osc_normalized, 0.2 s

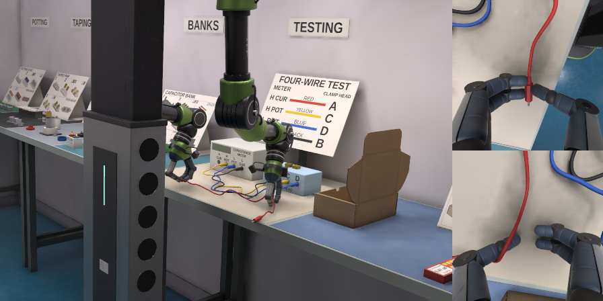R 377 -127 2, 6 4 -100, 86 50 7, 20, tips 0 -19 129, 12 18 131, -12 18 131. L 266 213 20, 10 0 -99, -99 -7 -10, 5, tips 0 14 126, 12 -8 130, -12 -9 130. Base. Camera -957 -1302 528, 68 71 -19, 73 -68 5

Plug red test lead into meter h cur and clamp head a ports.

[-0.004, 0.000, 0.002, 0.000, 0.000, 0.000, 0.69, 0.000, 0.000, 0.000, 0.000, 0.000, 0.000, 0.000, 0.000, 0.000, 0.095, 0.053, 0.096, 0.003, -0.091, -0.239, 1.00, 0.000, 0.000, 0.000, 0.000, 0.000, 0.000, 0.000, 0.000, 0.000, 0.000, 0.000, 0.000]
